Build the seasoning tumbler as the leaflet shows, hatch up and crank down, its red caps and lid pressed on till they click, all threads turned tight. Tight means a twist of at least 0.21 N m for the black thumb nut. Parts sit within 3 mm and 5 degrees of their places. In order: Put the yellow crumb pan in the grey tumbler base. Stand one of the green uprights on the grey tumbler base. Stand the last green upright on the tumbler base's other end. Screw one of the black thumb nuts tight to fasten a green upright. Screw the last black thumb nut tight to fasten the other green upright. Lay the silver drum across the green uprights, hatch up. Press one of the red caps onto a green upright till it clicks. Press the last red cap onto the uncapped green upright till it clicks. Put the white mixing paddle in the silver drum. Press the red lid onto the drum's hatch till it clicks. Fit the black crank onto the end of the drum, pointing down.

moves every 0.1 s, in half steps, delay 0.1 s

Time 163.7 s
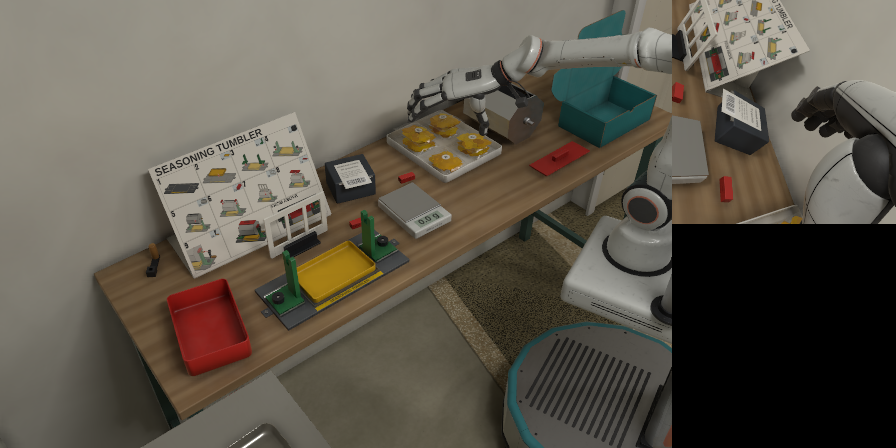C541 R561747639476595521403475503136t521467665i530666666m506667667r482667661l460663634e676667553

R576496603504468467500
R576500605497470464500
R574504604493470465500
R571508600490472469500
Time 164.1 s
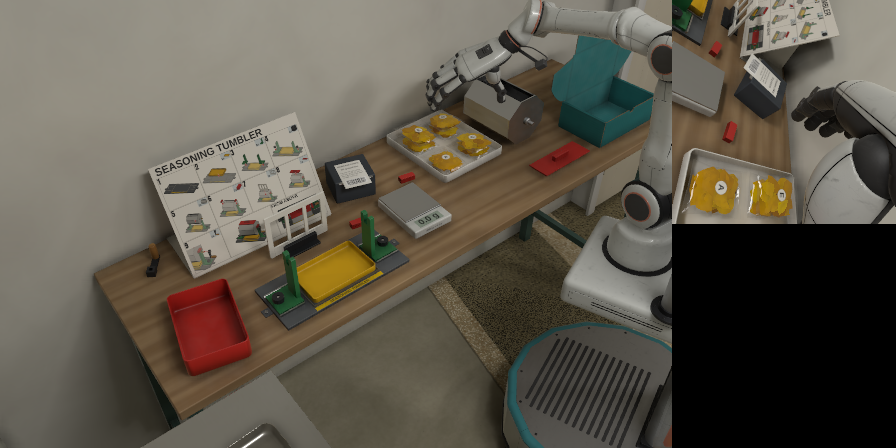C541 R580746664493598520403498474136t521467665i530666666m506667667r482667661l460663634e662669576

R571512598489474473500
R571516596487476477500
R568518590489478479500
R565522586492480483500
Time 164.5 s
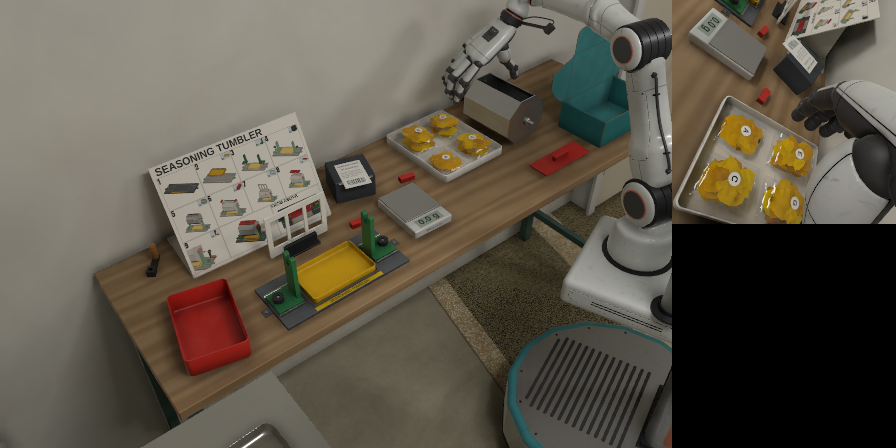C541 R594748683504599512410509456136t521467665i530666666m506667667r482667661l460663634e656677596

R563524581494484487500
R553522568497488490500
R543518553499492494500
R526512531499496496500
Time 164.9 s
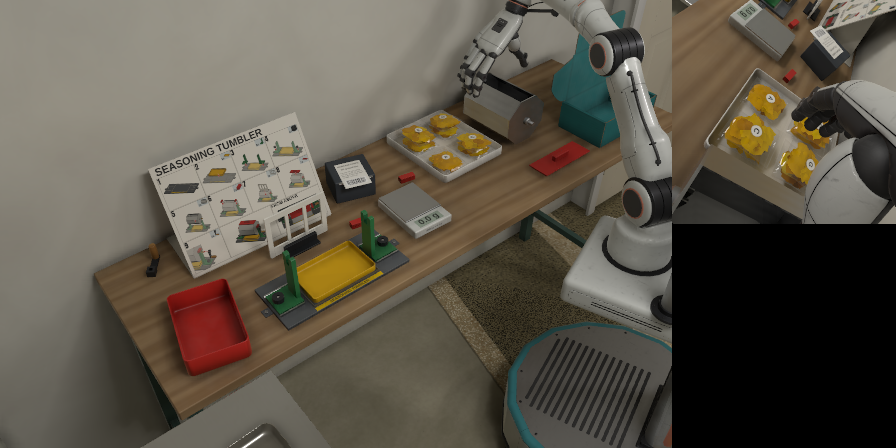C541 R607752701510599507418513444136t521467665i530666666m506667667r482667661l460663634e654693618

hold
hold
hold
R501502496502500498500
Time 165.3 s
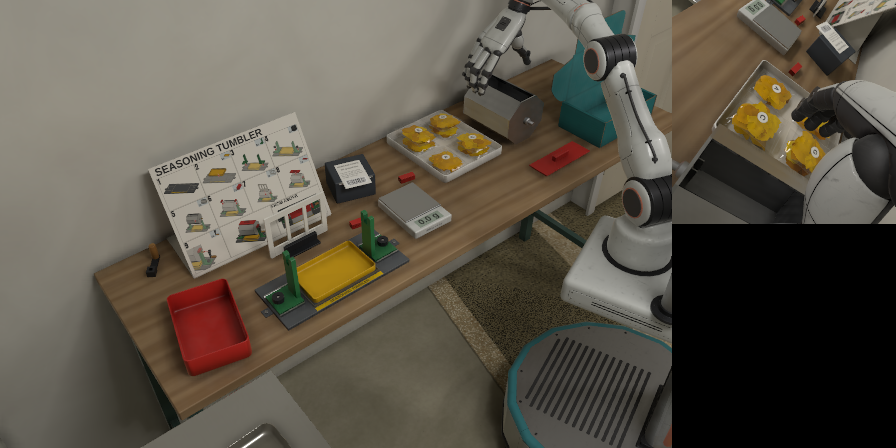C541 R611754705511599507419513443136t521467665i530666666m506667667r482667661l460663634e654698623

hold
R501508496
R504524498
R504542498
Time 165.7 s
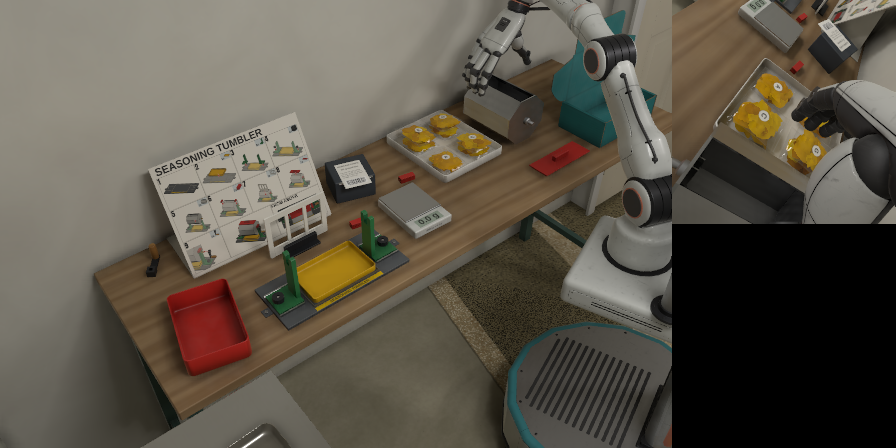C541 R611755705512599507419514443136t521467665i530666666m506667667r482667661l460663634e654698623

R506552499
R506552499
R508552499
R508550499
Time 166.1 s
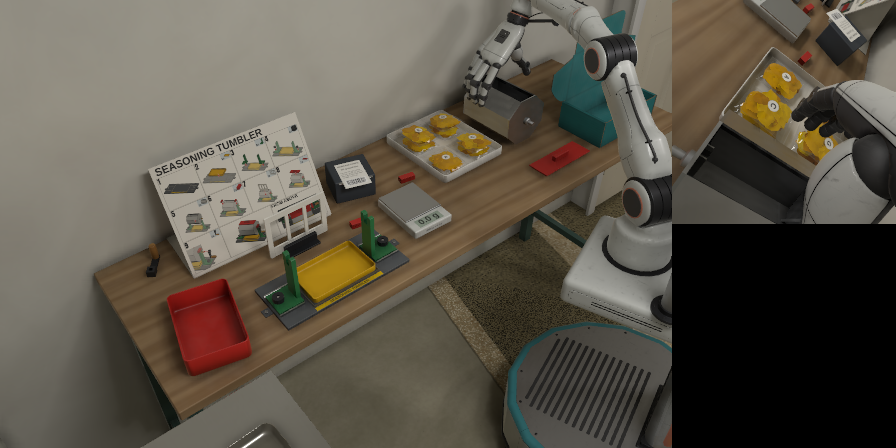C541 R612766706512599507419514443136t521467665i530666666m506667667r482667661l460663634e654698623

R506544499502500502500
R506538499
R504530499
R504524499t500503503i500494504m500495504r500495503l500495504
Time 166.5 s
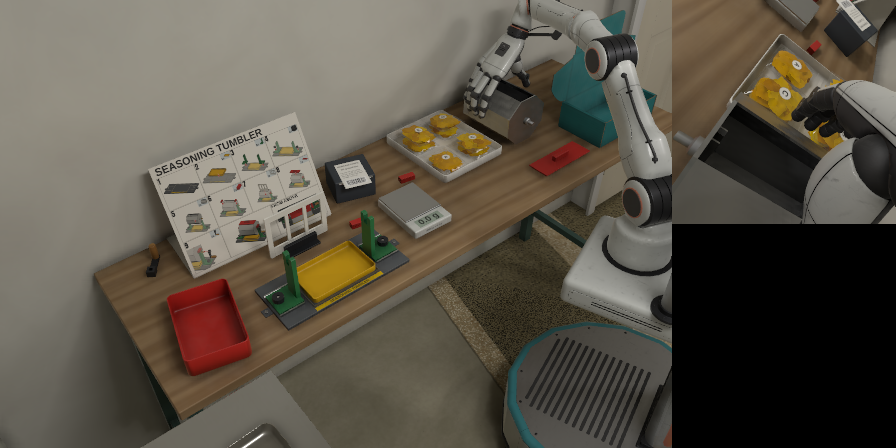C541 R613776707512599508419514443136t521467665i530666666m506667667r482667661l460663634e655698624

R504518498t500505503r500495504l500494505
R502512498i500494504m500494504r500495504
R501504496t500503502i500495504m500494504r500496503l500496503
Ri500495503m500495503r500495503l500495504
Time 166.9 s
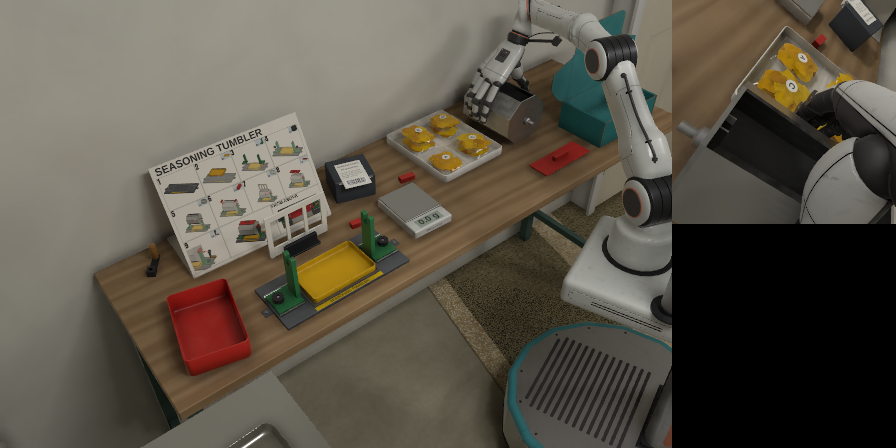C541 R613780707512599508419514443136t521472667i530660670m506662671r483662665l460658638e655699624

Rt500502501i500493503m500495503r500495503l500495503
Rt501503502i500493504m500495503r500495503l500495503
Rt501504503i500501500m500495503r500496503l500495503
R502500498t500505503i500501499m500495503r500496503l500495504
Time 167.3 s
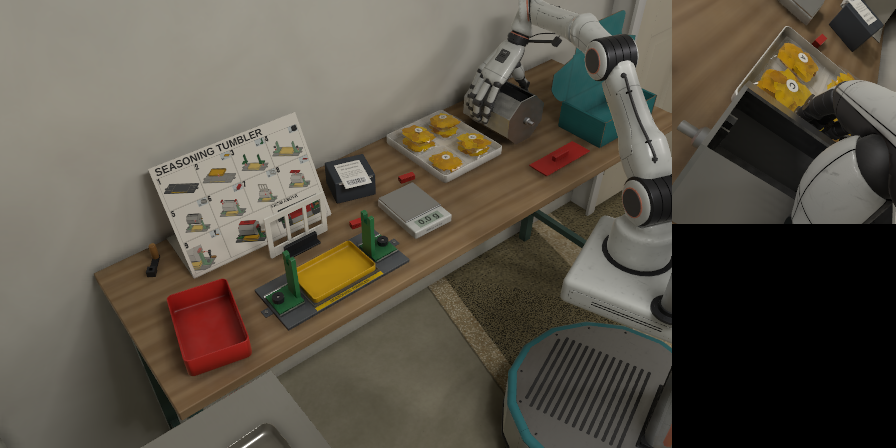C541 R613779707512599508419514443136t521475670i530656674m506654675r483656669l461651643e655698624

Rt500501500i500498500m500495502r500495503
Ri500498500m500495501r500494502l500497502
Ri500499499m500495500r500494501l500498502
Rm500495500r500495500
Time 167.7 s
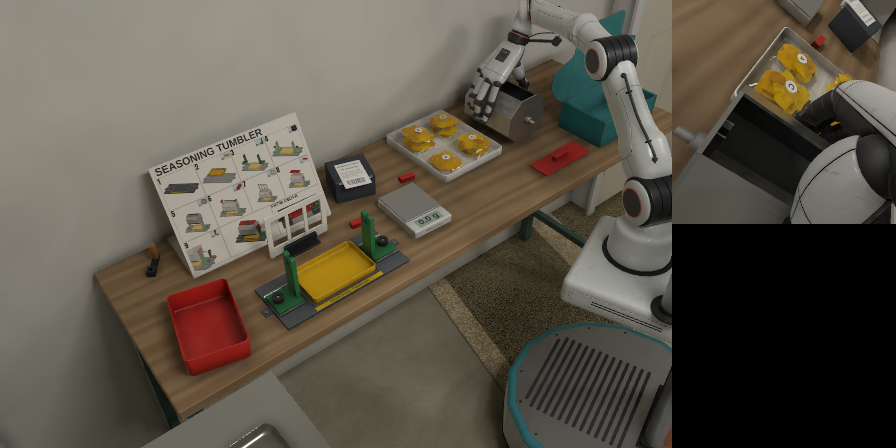C541 R613779707511599507419513443136t521472669i530656674m506648678r483649673l460646646e655699624

Ri500500499m500494500r500495500l500498501
Ri500500499m500494500r499495500l500496502
Rt500507502i500494502m500499500
Rt500524507i500485505m500496501
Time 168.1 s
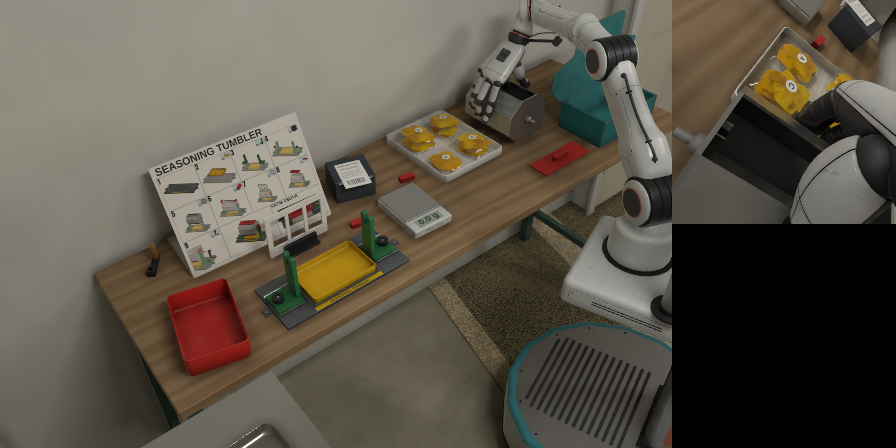C541 R614779707511599508419513443136t522471668i530654675m506643677r482643673l461641649e655699624

Rt499540509i500478506m500491501r500499500l500501499
Rt499548509i500475507m500489501
Rr501494501
hold
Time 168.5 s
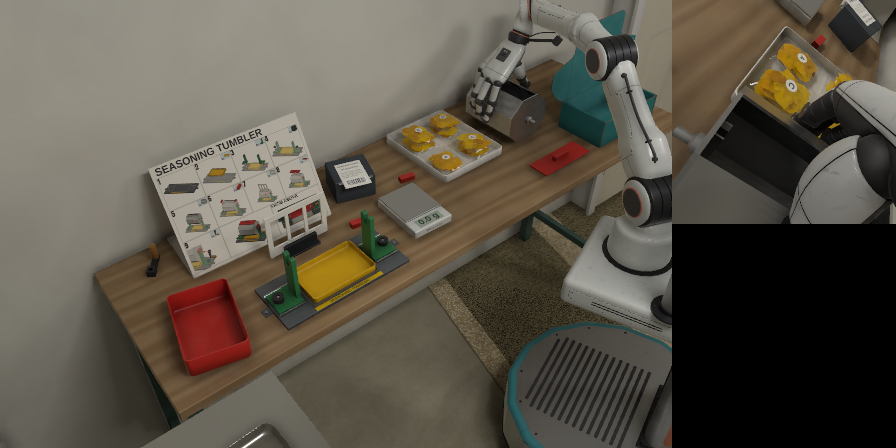C541 R614779707511599508419514443136t523472670i530650676m506642678r482641673l461641649e655699624

R497502494t497546508m500489501r500493501l499501500
R497498494
R497492492
R497484492
R497476494
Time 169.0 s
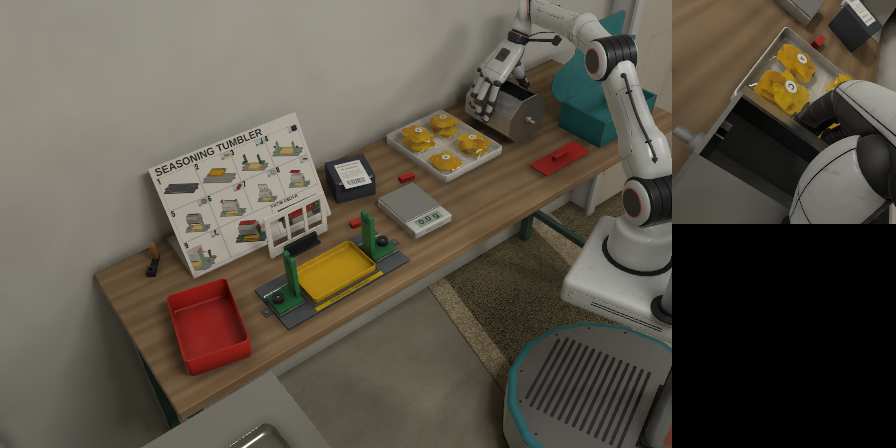C541 R613779707512599507419514443136t523473670i530650676m506642678r482641673l461641649e655699624

R499474496t496546507i500477506l500499500
R499472496
R499476494l500501500
R499482494
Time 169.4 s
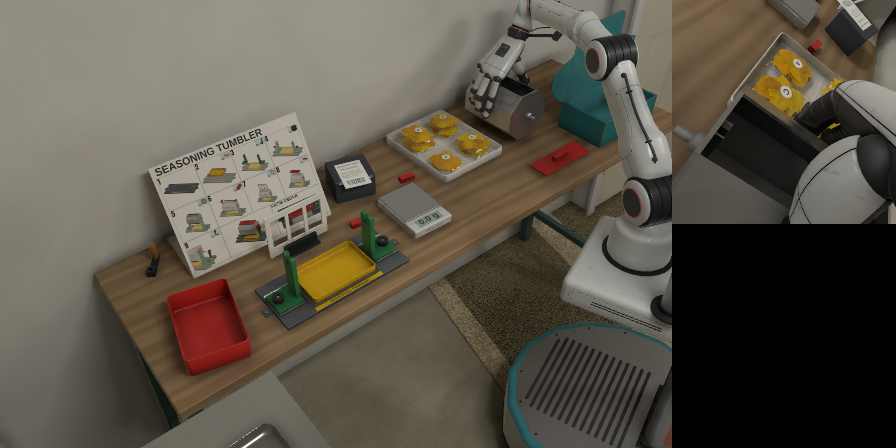C541 R613774707512599508419514443136t523473671i530652676m506643678r482642673l461640649e655698623

hold
Rt495545506m500487500r501493501l500501499
Rl499504498
Rt495544506l499505497
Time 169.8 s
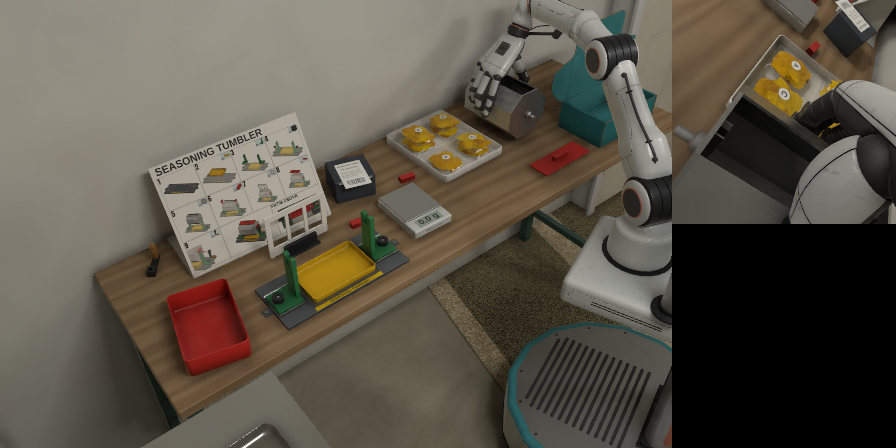C541 R613773706512599508419514443136t522474671i530653675m506644678r482643672l461643648e655698623

R499488494
R497476490
R492462481502504500500
R482454466502508500500
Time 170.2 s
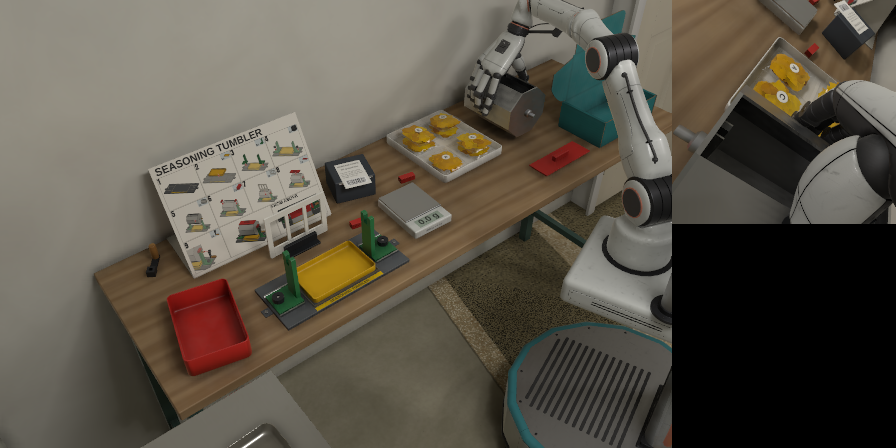C541 R612771706512599508419514443136t522475671i530653675m506644678r482644672l460647646e655697623

R472450451500510500500t496540505m500484501r500490502l500501499
R464454438498514500500t503537504i500475499m500481499r500496500
R461450432498518500500t506534501i499475497m500480498
R458450427500522500500t505531495i500474493m500476497r500498499
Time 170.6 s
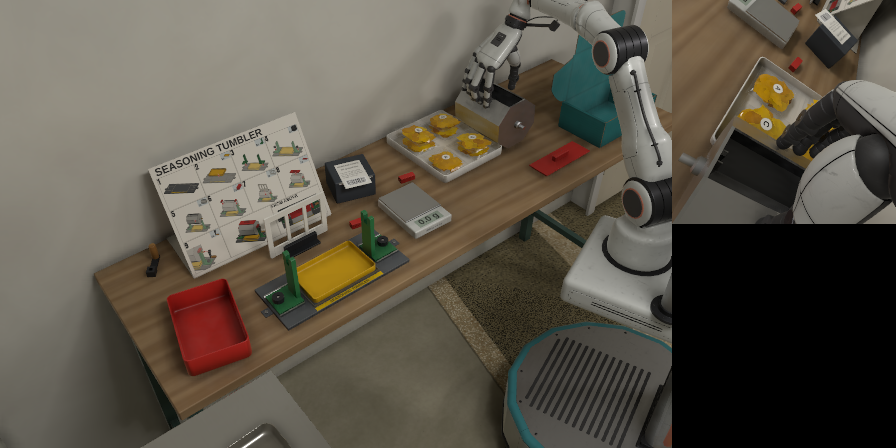C541 R606760695513599507414515451076t518522679i530616682m506622678r483633674l460648645e655688613

R456454425500524500500t505539486i500465491m500463496r500497500
R469468447500516500500r500496500
R489486479t499487503i500505502m500507502l500498502
R501500496498500502500t497477509i500513505m500515504r500496499
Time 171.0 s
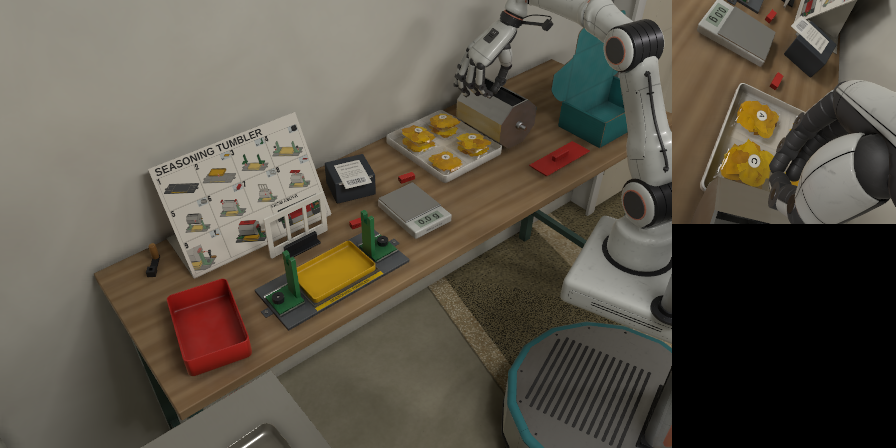C541 R598751683515599506408516463000t524563667i529580673m506584674r483629673l460648645e655678599

Rt498481508i500507504m500509503r500496499
R501500496i500498501r499496500l500498501
Rt500502500i500495500m500495500r499495500
Rt500503500i500495500m500495500r500495500
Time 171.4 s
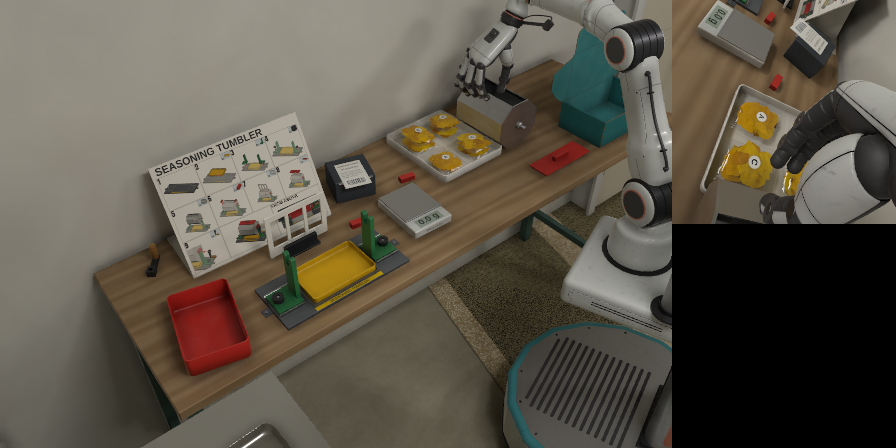C541 R598752683514599505408515463031t521541677i530591678m506597678r482624673l460645647e656678599

Ri500495500m500495500r500495500
Ri500495500m500495500r500495500
Rt500502500i500495500m500495500r500495500
Ri500495500m500495500r500495500
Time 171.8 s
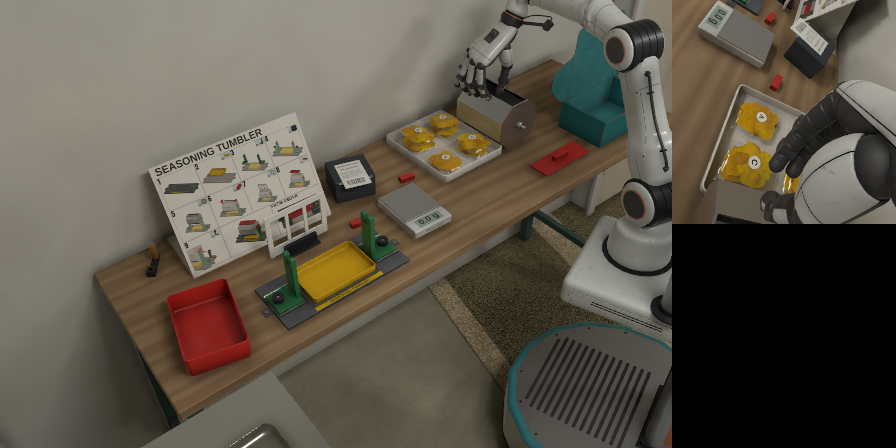C541 R598752683514599505408515463022t521544677i529585678m506591678r482617672l460645647e656678599

Rt500502500i500495500m500495500r500495500l500504498
Rt500502500i500494500m500495500r500495500
Rt500503500i500494500m500495500r500495500
Ri500494500m500495500r500495500
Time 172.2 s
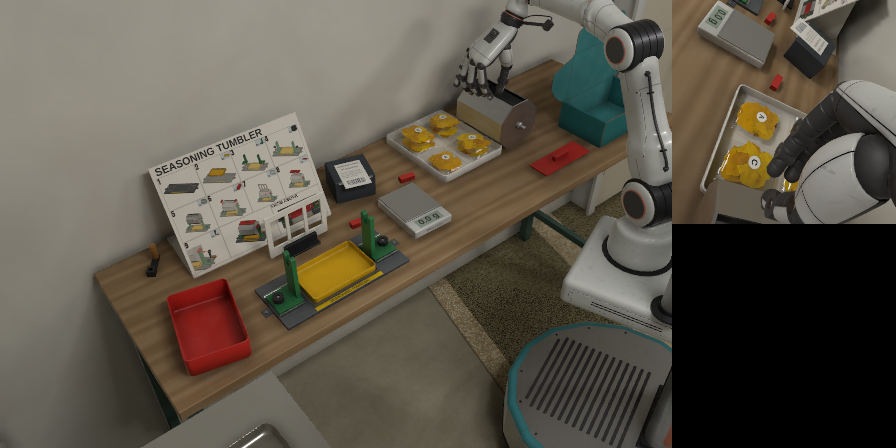C541 R598752683514599505408515463013t522546677i530578678m506584678r482611673l460649645e656678599

Rt500503500i500495500m500495500r500495500
Rt500503500m500495500r500495500
Rt500503500m500495500r500495500
Rt500503500m500495500r500495500
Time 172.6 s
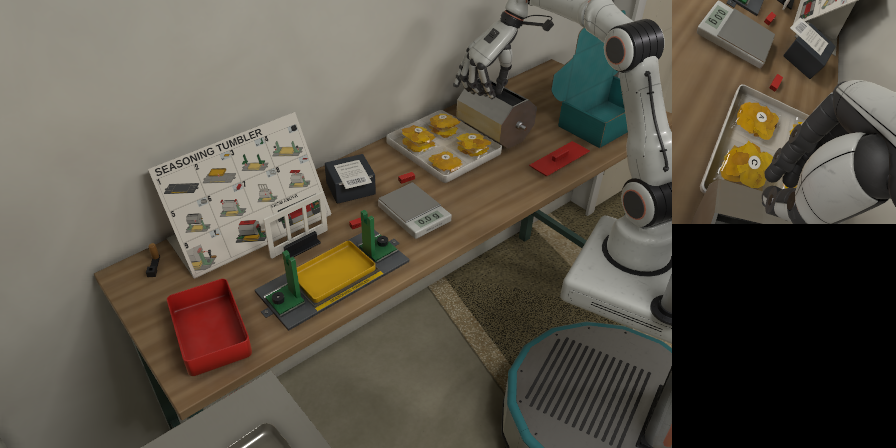C541 R598752683514599505408515463004t522550677i530573678m506578678r482605673l460649645e656678599

Rt499500500i500510501m500505500r500484500l498468512
Rt499494500i500509499m500510499l501445511
Rt500488500i500518500m500513500r500496500l500465507
Rt500484500i500517500m500516500r500509500l502489499
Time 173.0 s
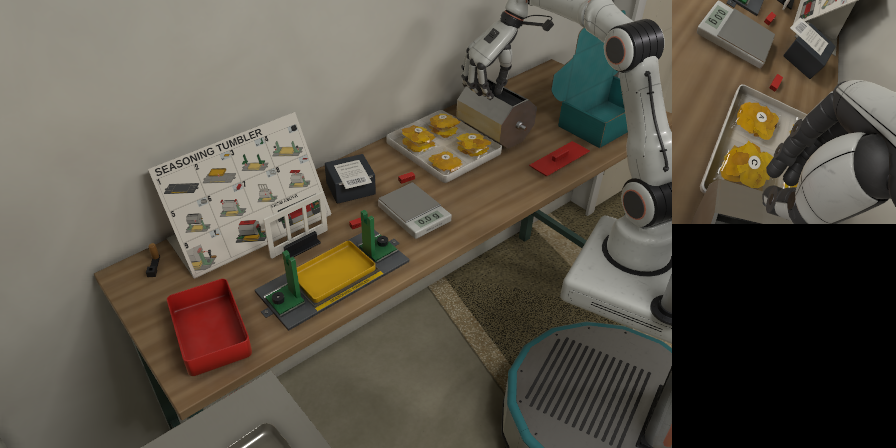C541 R598752683514599505408515463017t521545677i529583678m506586677r482591673l460602656e656678599

Rt500482500i500520501m500520501r500515500l501507499
Rt500482500i500519500m500514500r500516500l501510499
Rt500482500i500514500m500517500r500517500l501513500
Rt500482500i500517500m500519500r500515500l501516500
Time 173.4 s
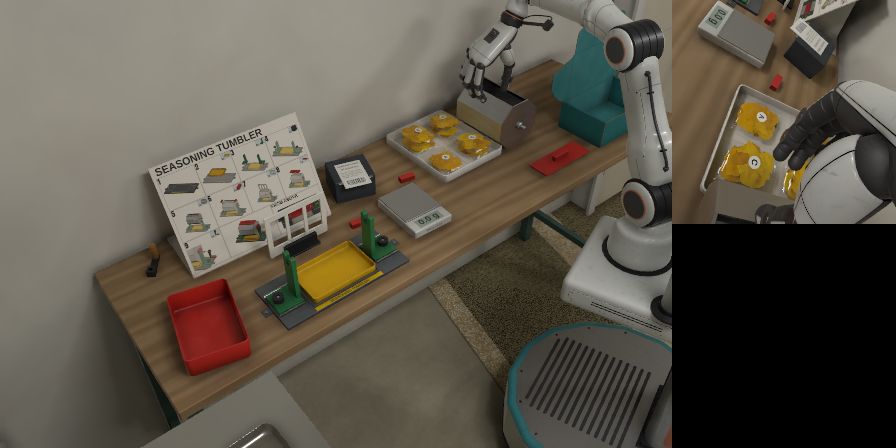C541 R598752683514599505408515463057t521526677i530605679m506604678r482608673l460612655e656678599

Rt500482500i500520500m500520500r500516500l501512500
Rt500484500i500522499m500517500r500518500l501511497
R502498498t500496500i500505499m500504500r500501500l500506498
R512498519499494504500i500498500r500499500l499502499
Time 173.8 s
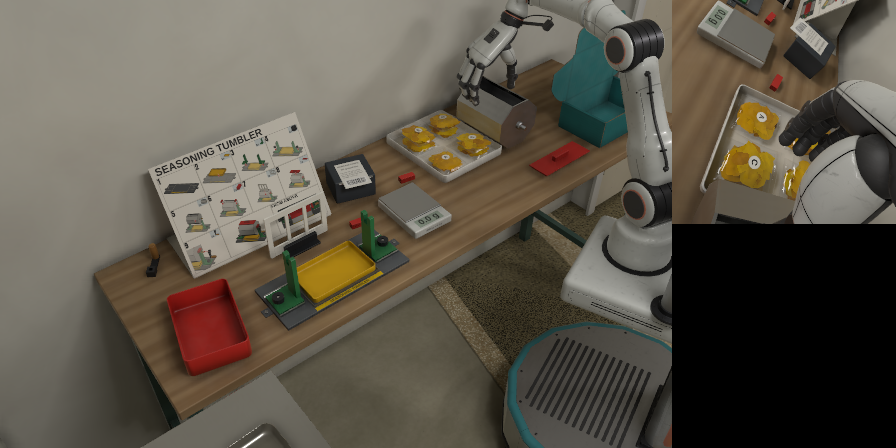C541 R598752683514599505408515463103t521504677i530630678m506628678r482630673l462628655e656678599

R526498547497484508500t500498500i500501500m500503500r500502500l499506498
R537500566494478513500t500490500i500510500m500510500r500512500l499508497
R537502568492476513500t500485500i500515500m500516500r500516500l499512495
R531502555493480511500t500484498i500513500m500517499r500514499l499512494
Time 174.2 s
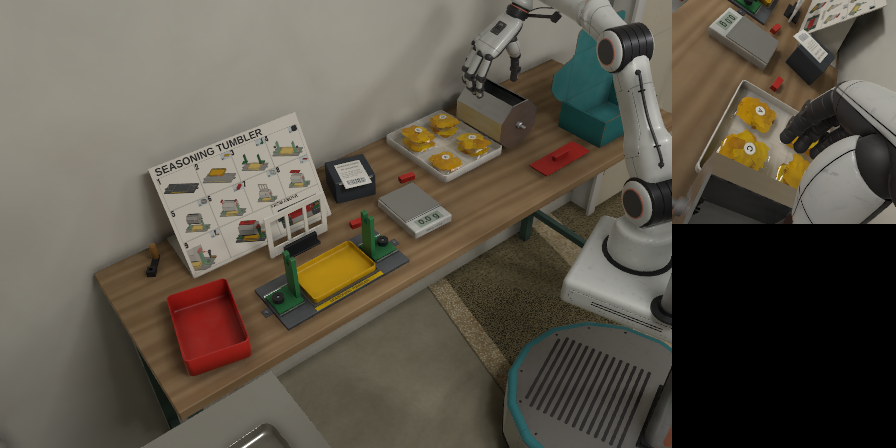C541 R604751696504600502414505449119t521496677i530637678m506636678r482637673l460637651e656689614

R523502541495486507500t500484496i500516496m500517497r500517497l500512493
R515500522498492502500t500483493i500517493m500517494r500518494l501510494
Rt500482491i500518490m500517491r500514493l500515490
Rt500486492i500514491m500514492r500511493l500513491
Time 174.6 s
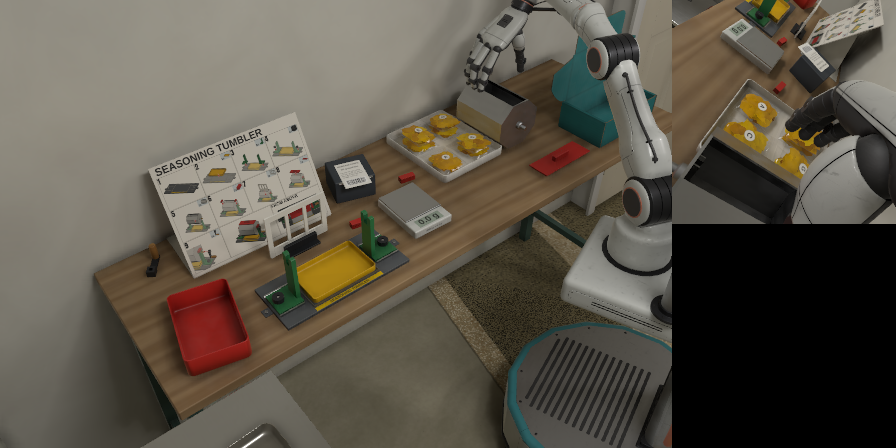C541 R607751702500600500418500443136t521475670i530657672m506658672r482658668l462649644e656698624

Rt496492495r500509494
Rt497497497i500504497l500506496
Rt501499498l499506496
R502506498m500500499l498506495
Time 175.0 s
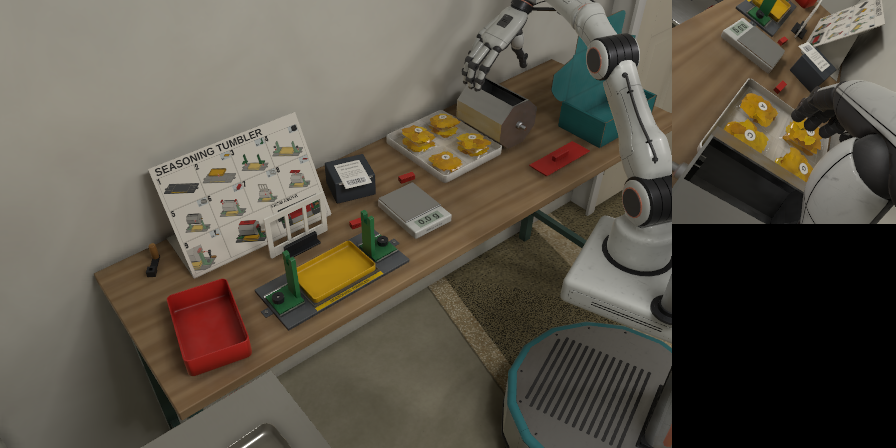C541 R607751702501600500418501443136t518468665i530665666m506667667r482667662l462657639e656698623

R502524498l499505496
R501542496l499505496
R501552496
R501552496
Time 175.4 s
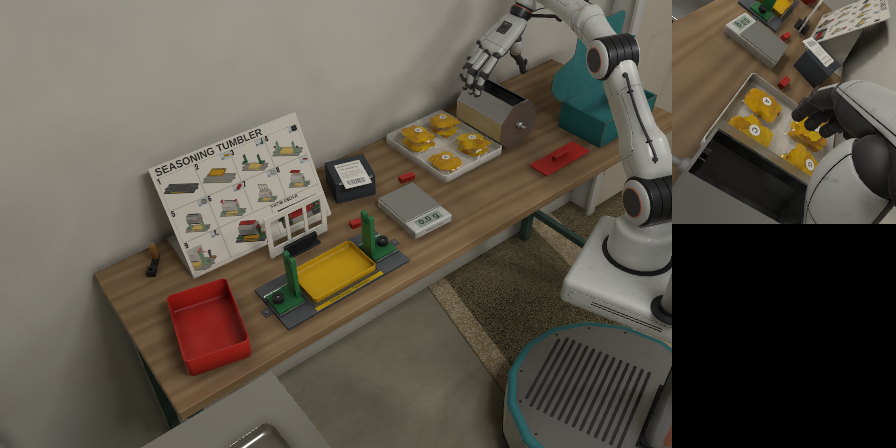C541 R607759702501600500418501443136t521467664i530666666m506666667r482667662l460663634e656698623

R501554496
R499550496
R499544496
R501538496
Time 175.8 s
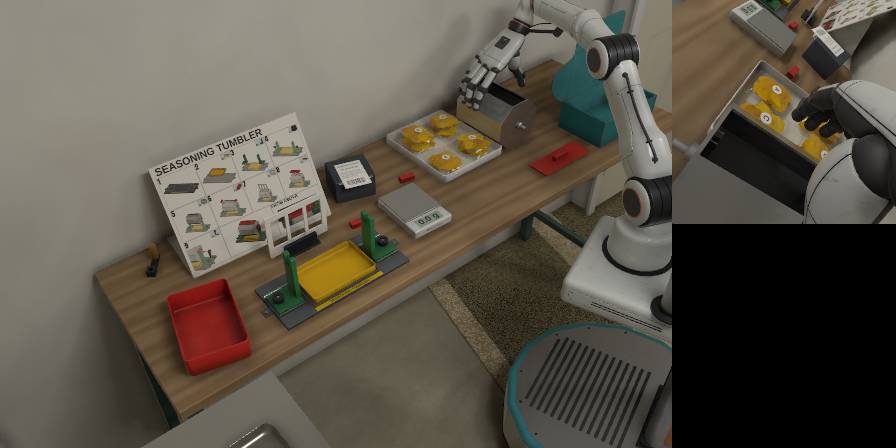C541 R607770702501600500418501443136t521467664i530666666m506666667r482667662l460663634e656698623

R501532496
R501526496t500503503i500497503m500496503r500496503l500495504
R499520496t500504504i500496504m500495504r500494504l500494505
R501514496t500504503i500495504m500495504l500495504
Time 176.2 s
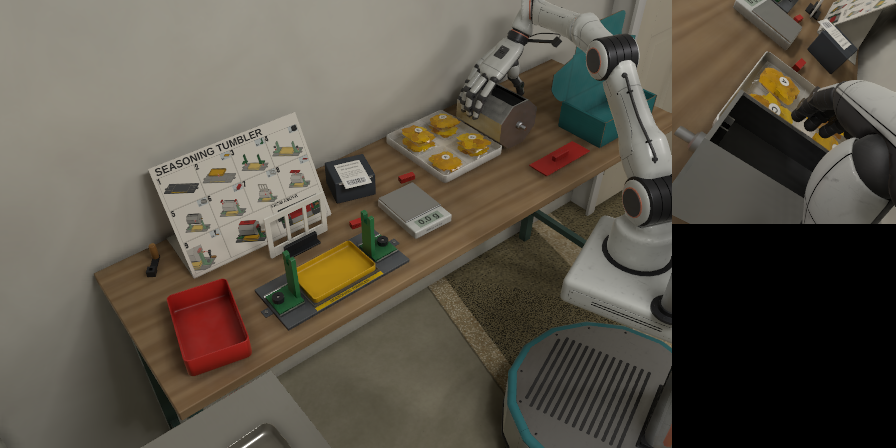C541 R607777702501600500418501443136t521469667i530664668m506663669r482664664l460659637e656698624

R502506498500500500500t500503502i500493505m500495504r500495504l500495503
Rt500503501i500493504m500495503r500496503l500495504
R499498496i500493504m500494503r500495503l500496503
Rt500503501i500492504m500495503r500494503l500495504
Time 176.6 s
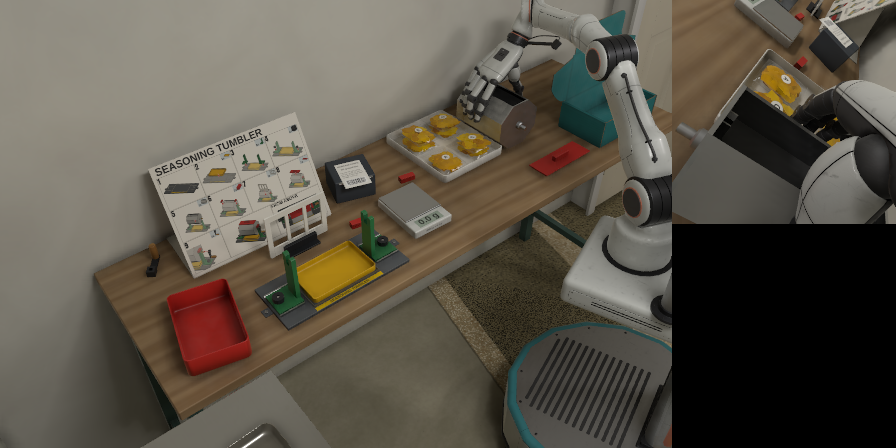C541 R607778702501600500418501443136t521474669i530656673m506657673r482658668l460654641e655699624

Rt500503502i500497502m500495503r500495503l500494504
Rt500504503i500499500m500496503r500495503l500493504
Rt500504503m500495503r500495502
Rt500505503m500495502r500495502
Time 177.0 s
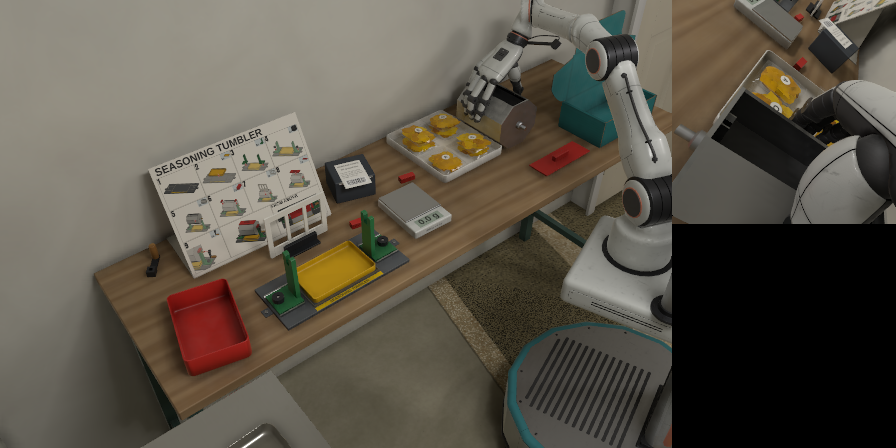C541 R607778702501600500418500443136t521478672i530654674m506651677r482651672l461645647e655699624

Rt501505503m500499500r500495501l500501500
Ri500498501m500498500r500501500l500501500
Rt501518504i500490503m500493501r500497501
Rt500535506i500482505m500488502
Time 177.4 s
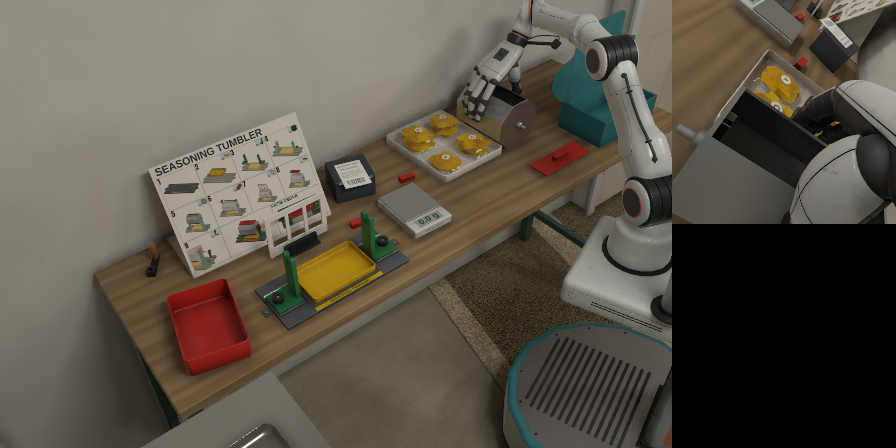C541 R607778702501600500418501443136t521479673i530654674m506651677r482651672l461645647e655699624

Rt500544505i499477506m500485502r500493502
Rm500485502
Rt500541505i499478506m500484502r501493502l500499501
Ri500476506m501483502r501492502
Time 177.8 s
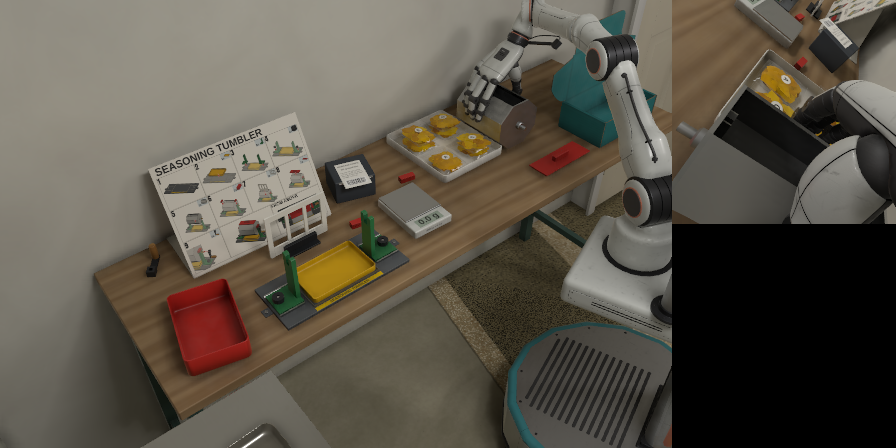C541 R608778702501600500418500443136t522484674i529653674m505651678r482651672l461645647e656699624

Rt499539504m501482501
hold
R501496496
R501482496t497540504r501491502l499501500
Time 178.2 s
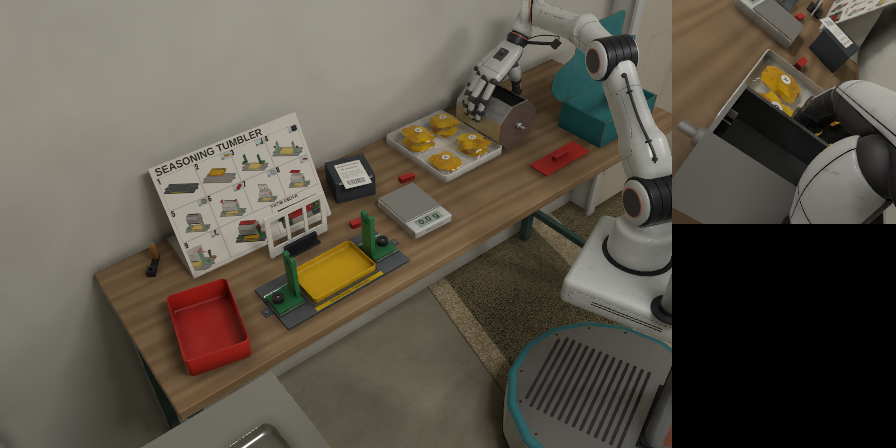C541 R607777702501600500418501443136t523484674i530654674m506651678r482651672l461644648e655699624

R501464496
R499444494t495540504l499500500
R497430490500504502500l500502499
R492426483500508500500
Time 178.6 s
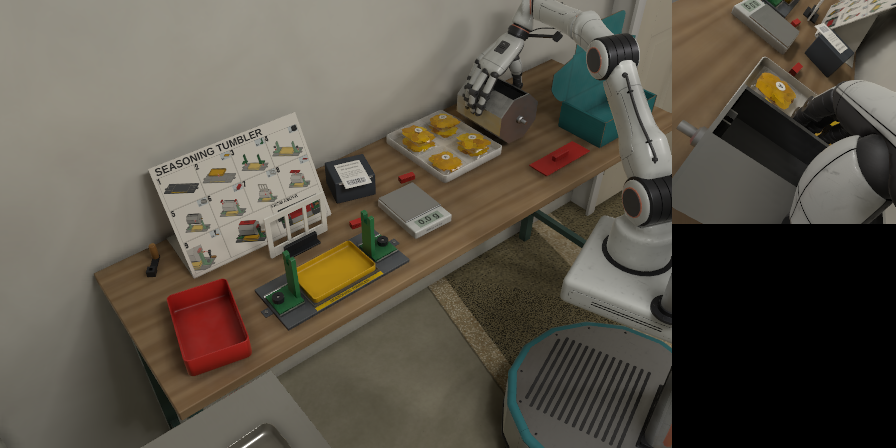C541 R607770702501600500417501444136t523484674i530654674m506651678r482651672l460644647e656698623

R486426470500512500500
R476430451500516500500t495539504l500499501
R468430438500518500500
R463436430500520500500
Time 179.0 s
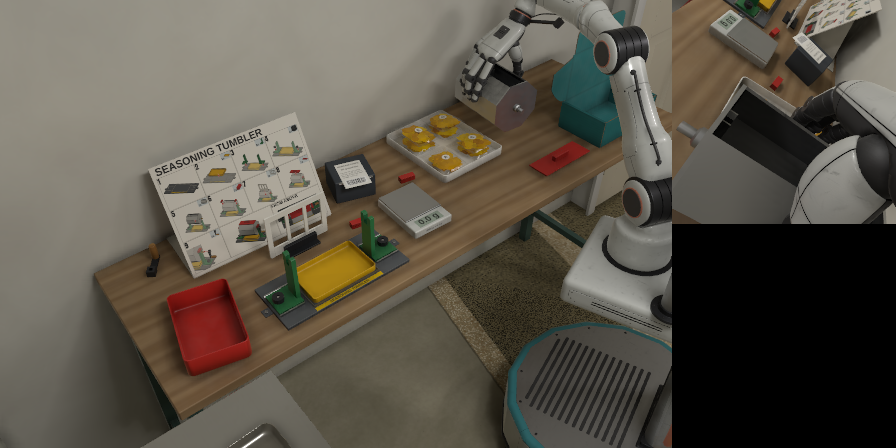C541 R602754693501600500411501454136t522484674i530654674m506652678r482652672l460645647e656686611

R458444425500522502500l500501499
R458450421500524502500
R455454419500526502500
R455458417500528502500t496538504l500502499
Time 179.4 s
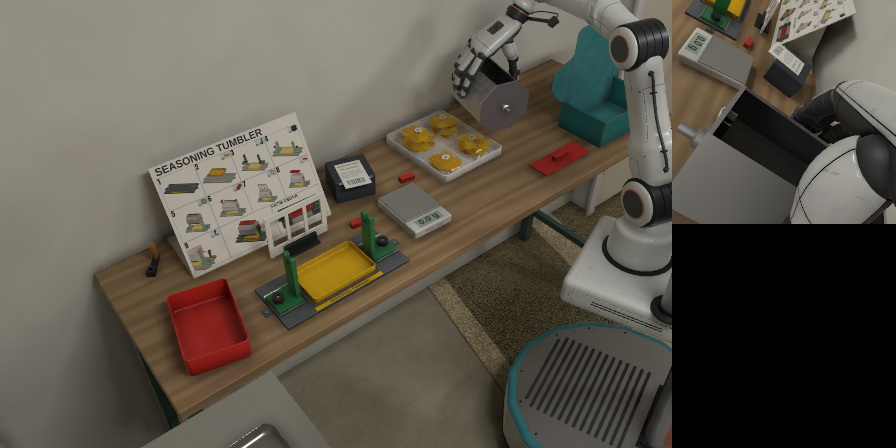C541 R592744676501600500404501472136t521484674i530654674m506652678r482652672l460646646e659675592

R455462417500528502500
R455466417500528502500
R455470417500528502500
R455474419500528502500
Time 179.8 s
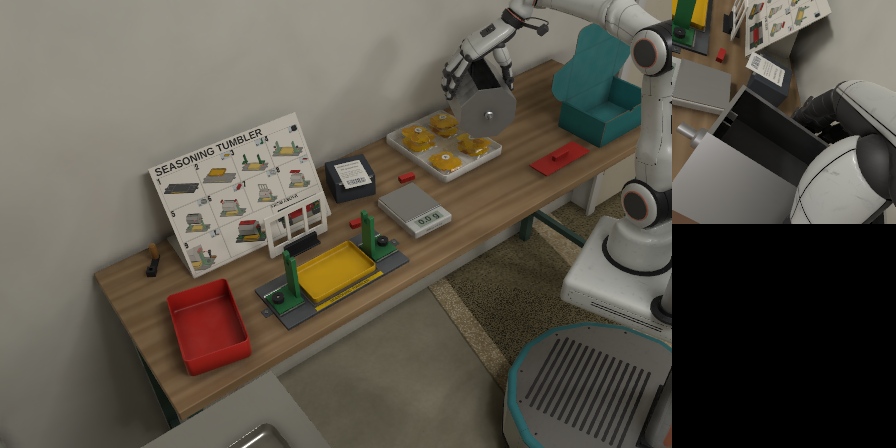C541 R583738661501600500400501491136t521484674i530654674m506652678r482652672l460648645e662669578

R458476423500528502500
R460478426500526502500
R463480430500524502500
R465484434500522502500
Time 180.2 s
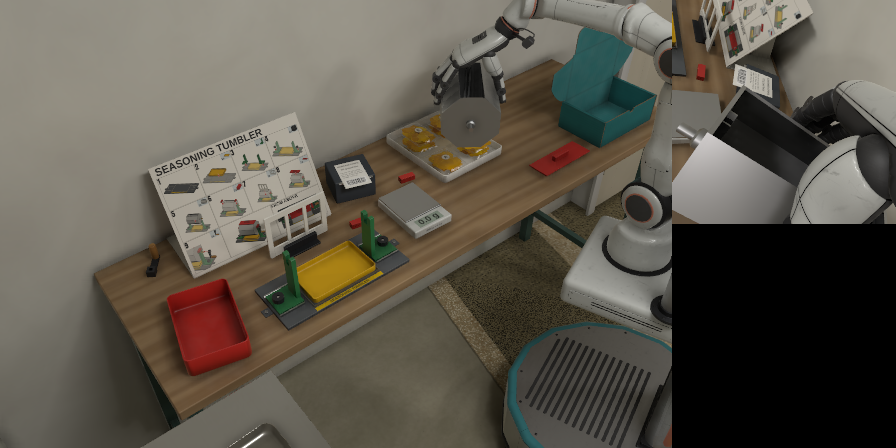C541 R573734643501600500401501515136t521484674i530654674m506651678r482652672l460648645e670667560

R466486436500522502500
R466486440500522502500
R468486442500520500500
R471488443500518500500
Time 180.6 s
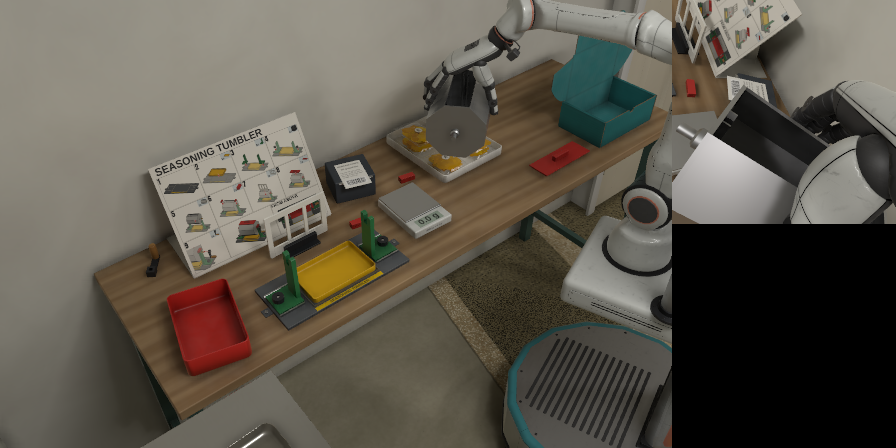C541 R566732632501600500405501530136t521484674i530654674m506651678r482652672l460648645e674667555

R471490445500518502500
R471490445500518502500
R471490443500518502500t497537504m501481502
R469492443500516502500
